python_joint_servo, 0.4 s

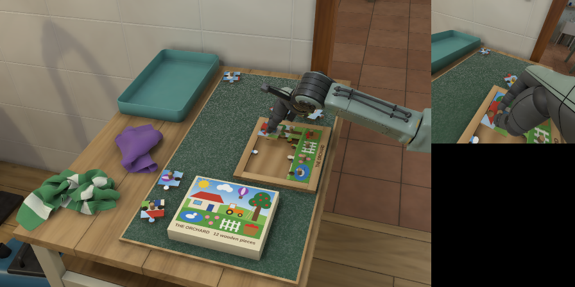R joints -30 -2 106 -35 -77 91, 560 154 912, 34 25 -91, 60 -80 0, 0, tips 19 41 148, 22 67 150, 8 54 76, -13 52 67. Torso joints 760. Camera -191 860 1674, 64 -44 -62, -60 -80 -6
arm.servo_j([-0.528, -0.034, 1.846, -0.611, -1.351, 1.592])
arm.gripper.move(0.000)
arm.move_thumb(0.019, 0.041, 0.148)
arm.move_index(0.022, 0.067, 0.150)
arm.move_middle(0.008, 0.054, 0.076)
arm.move_ring(-0.013, 0.052, 0.067)
torso.move(0.760)

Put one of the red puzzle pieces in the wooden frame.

arm.servo_j([-0.757, -0.130, 1.927, -0.674, -1.447, 1.748])
arm.move_thumb(0.021, 0.051, 0.146)
arm.move_index(0.023, 0.058, 0.147)
arm.move_middle(0.008, 0.053, 0.076)
